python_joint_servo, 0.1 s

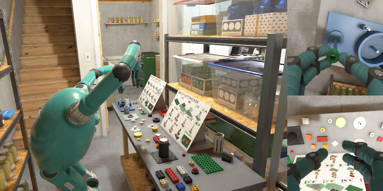R joints 160 62 -89 89 132 -107 -25, 424 -115 368, 0 0 -100, 0 100 0, 22, tips 0 -20 145, 12 19 146, -12 19 146. L joints 122 97 -105 49 -70 90 -104, 471 672 125, -1 2 -100, 18 -98 -2, 9, tips 0 13 145, 12 -15 147, -12 -13 146. Torso joints 383. Base. Camera 80 -1427 683, 27 92 -27, 96 -29 -3
right.servo_j([2.790, 1.080, -1.556, 1.548, 2.307, -1.868, -0.440])
right.gripper.move(0.022)
right.move_thumb(0.000, -0.020, 0.145)
right.move_index(0.012, 0.019, 0.146)
right.move_middle(-0.012, 0.019, 0.146)
left.servo_j([2.122, 1.691, -1.838, 0.856, -1.221, 1.574, -1.812])
left.gripper.move(0.009)
left.move_thumb(0.000, 0.013, 0.145)
left.move_index(0.012, -0.015, 0.147)
left.move_middle(-0.012, -0.013, 0.146)
torso.move(0.383)
base.move(0.000, 0.000, 0.000)

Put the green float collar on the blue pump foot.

right.move_index(0.012, 0.020, 0.147)
right.move_middle(-0.012, 0.020, 0.147)
left.servo_j([2.130, 1.712, -1.840, 0.926, -1.252, 1.548, -1.764])
left.gripper.move(0.000)
left.move_thumb(0.000, 0.003, 0.141)
left.move_index(0.012, -0.005, 0.143)
left.move_middle(-0.012, -0.008, 0.144)
